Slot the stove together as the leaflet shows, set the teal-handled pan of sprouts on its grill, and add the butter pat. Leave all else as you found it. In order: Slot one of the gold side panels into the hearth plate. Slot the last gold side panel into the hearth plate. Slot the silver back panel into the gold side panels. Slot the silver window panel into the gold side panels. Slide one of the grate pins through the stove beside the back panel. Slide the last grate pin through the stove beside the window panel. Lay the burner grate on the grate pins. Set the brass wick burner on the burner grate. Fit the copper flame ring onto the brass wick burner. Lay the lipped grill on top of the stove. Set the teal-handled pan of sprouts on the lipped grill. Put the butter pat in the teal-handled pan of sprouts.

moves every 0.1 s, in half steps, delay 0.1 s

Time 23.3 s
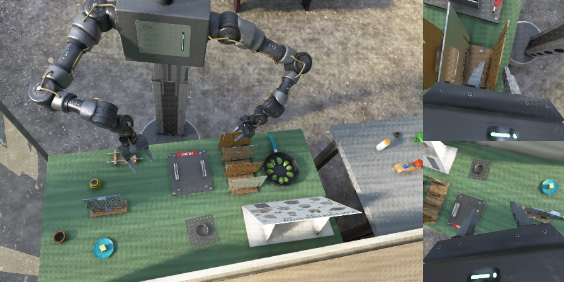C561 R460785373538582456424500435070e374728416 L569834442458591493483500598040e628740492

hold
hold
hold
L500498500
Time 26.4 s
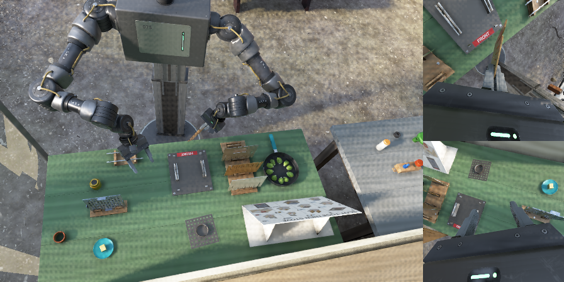C561 R460785373537582456424500435070e374728416 L520809436459591506424463553002e605751448

L429508463507466481500e404474396
L438512461503466479500e399466402
L444516456499466477500e397458409
L451518452495468478500e394452422
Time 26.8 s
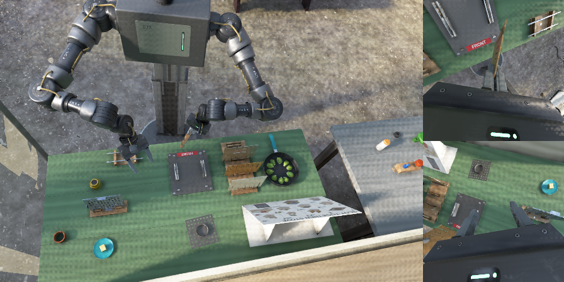C561 R460785373538582456424500435070e374728416 L504811428471596501408472528002e581745423

L459518446490468479500e402450434
L466518442484468482500e405448444
L475518437480470483500e411450454
L483518433476472484500e417450461
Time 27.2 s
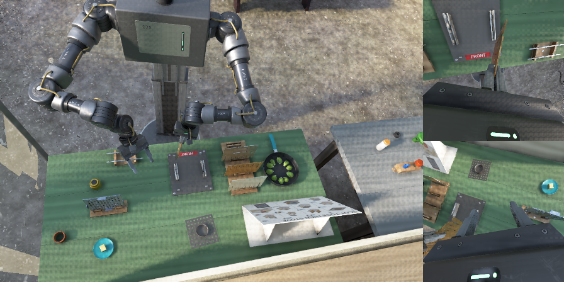C561 R460785373538582456424500435070e374728416 L497815418484598491402485511002e566738414

L488518434474474488500e420454471
L493518433471476488500e418456475
L494518434473476486500e414464482
L494518437474478488500e418480491
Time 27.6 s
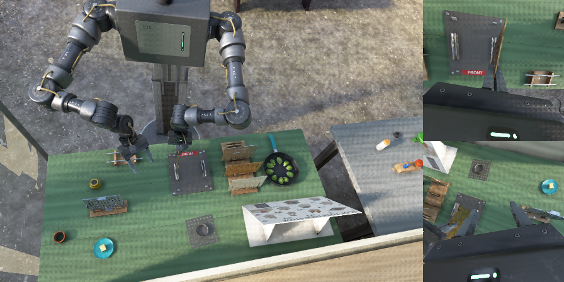C561 R460785373538582456424500435070e374728416 L494820405497596472400495495002e550729408

L494522453481482493500e441498498
L498526470488490495500
L501518489495496497500
hold
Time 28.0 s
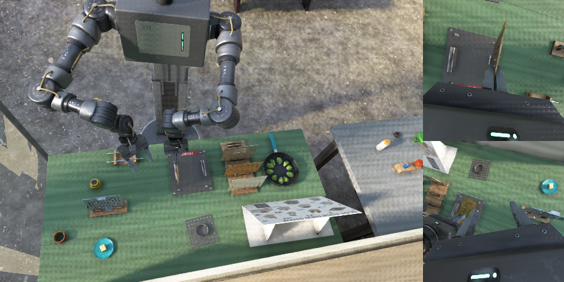C561 R460785373538582456424500435070e374728416 L493824394507591459401500483002e537728407

hold
hold
hold
hold
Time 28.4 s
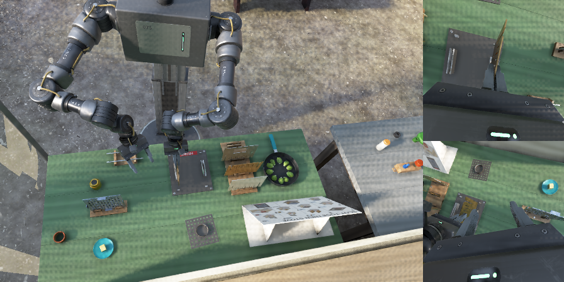C561 R460785373538582456424500435070e374728416 L493825394508590458402500483002e536729407

L500498500
hold
hold
hold
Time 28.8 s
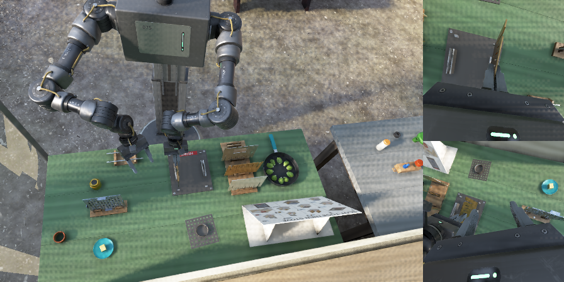C561 R460785373538582456424500435070e374728416 L493825394508590458402500483002e537729407

L500508500
L500516500
L500524500
L500522500
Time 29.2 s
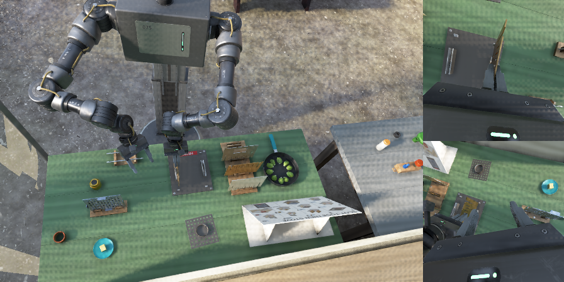C561 R460785373538582456424500435070e374728416 L493828394508590458402501483002e537730407

L500522503
L500522503
L501522502
L500520500
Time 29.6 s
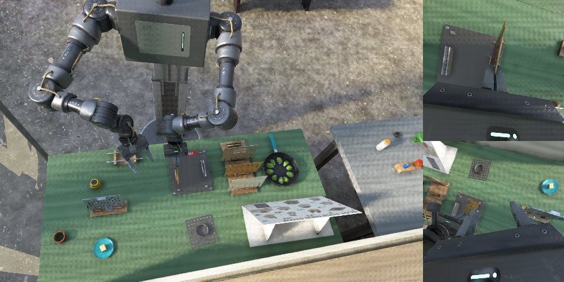C561 R460785373538582456424500435070e374728416 L493833394508590458402500482002e537735409

hold
hold
L500500500
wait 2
L500498500
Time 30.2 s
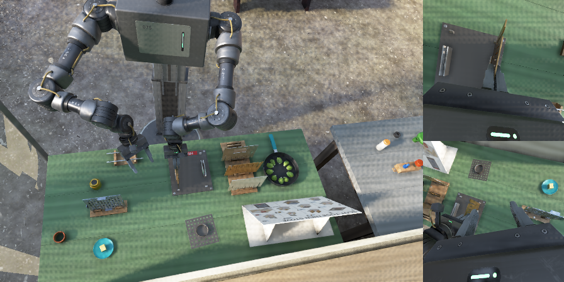C561 R460785373538582456424500435070e374728416 L493835394508590458402501483002e536736409

hold
hold
hold
L500500500500500500528
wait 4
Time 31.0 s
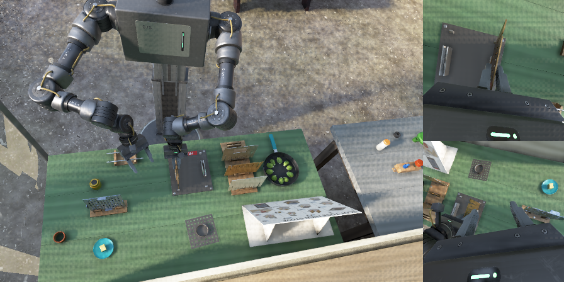C561 R460785373538582456424500435070e374728416 L493835394508590458402501483020e536736409

L501500502
hold
hold
hold
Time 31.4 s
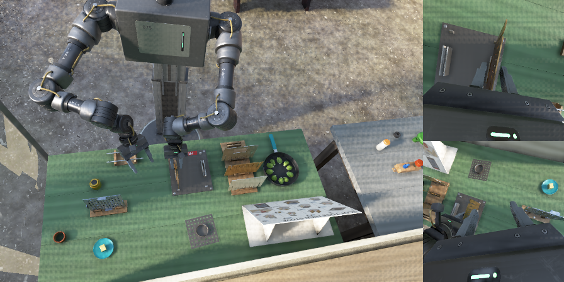C561 R460785373538582456424500435070e374728416 L493835394508590458402501483030e536736409

hold
hold
L500502500
hold
